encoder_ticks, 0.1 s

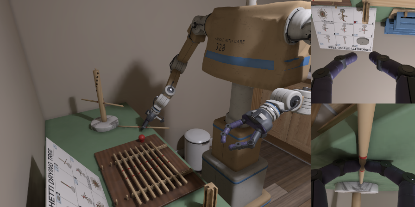R joints 5 39 -53 78 15 -51 -6, 354 -437 1, 47 -36 -80, 62 79 0, 5, tips 0 -12 129, 0 9 130. L joints -33 12 -5 140 0 -42 -74, 359 256 284, 89 -11 -44, 7 99 -11, 18, tips 0 17 146, 0 -17 146. Torso joints 683. Base. Camera 792 621 654, -42 -82 -39, -88 48 -5
2105,2497,1450,2940,2217,1471,1981,5,0,-12,129,0,9,130,1673,2187,1993,3643,2043,1567,1201,18,0,17,146,0,-17,146,683,0,0,2048

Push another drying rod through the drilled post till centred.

2106,2495,1449,2936,2217,1473,1981,0,0,-9,128,0,4,127,1673,2187,1993,3643,2043,1567,1201,19,0,18,146,0,-18,146,683,0,0,2048
